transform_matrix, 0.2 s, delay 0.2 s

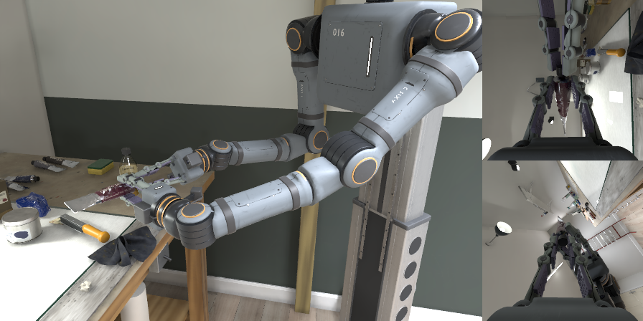R 598 -143 1144, 97 26 0, -17 61 -78, 18. L 640 -127 1143, 26 -97 0, 0 0 -100, 30. Camera 812 612 1484, -49 -79 -36, -85 53 0
right matrix: 0.200 -0.167 0.965 0.598 -0.749 0.609 0.261 -0.143 -0.632 -0.775 -0.003 1.144; gripper: 0.018
left matrix: -0.965 -0.003 0.261 0.640 -0.261 0.002 -0.965 -0.127 0.003 -1.000 -0.003 1.143; gripper: 0.030

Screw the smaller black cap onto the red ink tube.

right matrix: -0.050 -0.254 0.966 0.599 0.158 0.953 0.259 -0.144 -0.986 0.166 -0.007 1.145; gripper: 0.000
left matrix: -0.966 -0.003 0.260 0.639 -0.260 0.002 -0.966 -0.128 0.003 -1.000 -0.002 1.143; gripper: 0.028
